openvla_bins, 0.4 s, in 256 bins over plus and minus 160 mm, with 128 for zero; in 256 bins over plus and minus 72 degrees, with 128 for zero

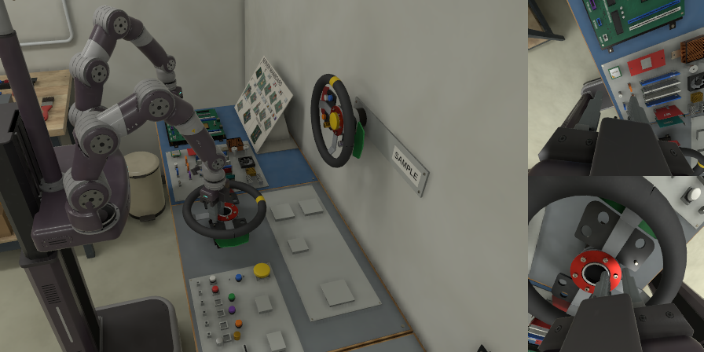R -156 123 1448, -2 79 61, -52 51 -69, 24. L -367 -239 1753, -1 79 61, 97 16 -18, 46. Base. Camera 1951, 2 -79 -61

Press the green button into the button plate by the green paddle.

133 116 97 128 131 130 66 128 128 128 128 128 128 125 128 128 128
